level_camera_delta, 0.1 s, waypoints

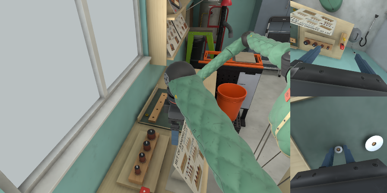R 365 1027 1304, 0 100 0, -31 0 -95, 31. L 81 474 449, 0 100 0, -26 0 -97, 110. Base. Camera 1058, -4 59 81, 100 6 0

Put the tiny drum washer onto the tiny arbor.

R500499500500500499485 L500500500500500500500 B500500500
